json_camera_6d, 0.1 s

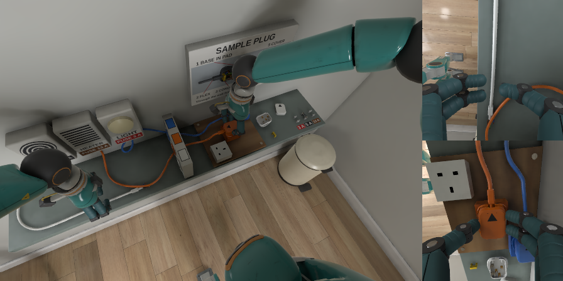R 68 -50 676, -7 46 89, -37 -84 40, 34, tips 0 -26 144, 12 25 146, -12 25 146. L -303 163 570, -5 48 87, -43 -80 42, 15, tips 0 17 130, 12 -16 131, -12 -15 131. Base. Camera 633, 5 -48 -88
{"right": {"position": [0.068, -0.050, 0.676], "rotation": [-0.927, 0.298, -0.227, -0.368, -0.837, 0.405], "gripper": 0.034, "thumb": [0.000, -0.026, 0.144], "index": [0.012, 0.025, 0.146], "middle": [-0.012, 0.025, 0.146]}, "left": {"position": [-0.303, 0.163, 0.570], "rotation": [-0.903, 0.353, -0.244, -0.427, -0.800, 0.421], "gripper": 0.015, "thumb": [0.000, 0.017, 0.130], "index": [0.012, -0.016, 0.131], "middle": [-0.012, -0.015, 0.131]}, "base": [0.000, 0.000, 0.000]}

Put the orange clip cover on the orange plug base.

{"right": {"position": [0.067, -0.048, 0.682], "rotation": [-0.924, 0.302, -0.236, -0.377, -0.830, 0.412], "gripper": 0.019, "thumb": [0.000, -0.012, 0.140], "index": [0.012, 0.015, 0.144], "middle": [-0.012, 0.014, 0.143]}, "left": {"position": [-0.303, 0.163, 0.570], "rotation": [-0.903, 0.353, -0.244, -0.427, -0.800, 0.421], "gripper": 0.016, "thumb": [0.000, 0.017, 0.130], "index": [0.012, -0.016, 0.131], "middle": [-0.012, -0.016, 0.131]}, "base": [0.000, 0.000, 0.000]}
